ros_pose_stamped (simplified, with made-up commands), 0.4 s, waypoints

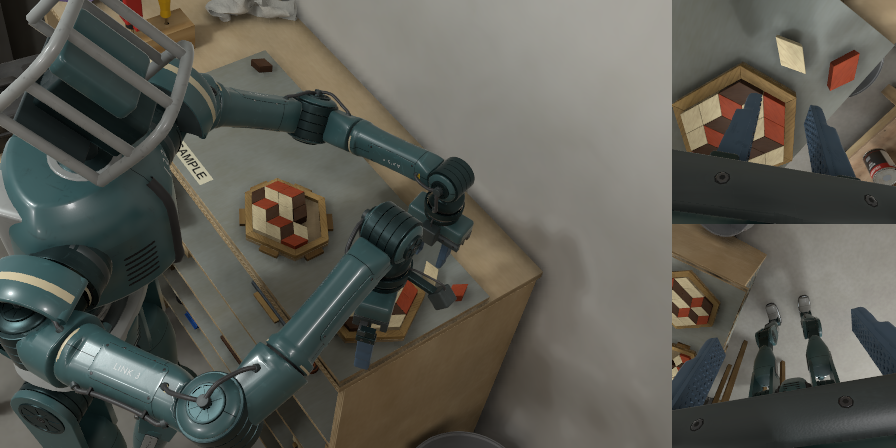R 476 -69 396, 0 0 -100, 0 -100 0, 110. L 525 305 116, -2 0 -100, 93 -36 -2, 39. Base. Camera 532 -825 1527, -10 63 -77, 96 26 8
right_pose: {position: {x: 0.4761, y: -0.0693, z: 0.3963}, orientation: {x: 1.000, y: 0.000, z: 0.000, w: 0.000}}
right_gripper: {position: 0.1100}
left_pose: {position: {x: 0.5255, y: 0.3049, z: 0.1160}, orientation: {x: -0.824, y: -0.567, z: 0.006, w: 0.005}}
left_gripper: {position: 0.0387}
base: {forward: 0.0000, left: 0.0000, turn_left: 0.000}

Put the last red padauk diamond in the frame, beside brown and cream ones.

right_pose: {position: {x: 0.4762, y: -0.0694, z: 0.3963}, orientation: {x: 1.000, y: 0.000, z: 0.000, w: 0.000}}
left_pose: {position: {x: 0.5951, y: 0.3031, z: 0.0748}, orientation: {x: -0.759, y: -0.651, z: 0.003, w: 0.002}}
base: {forward: 0.0000, left: 0.0001, turn_left: 0.000}
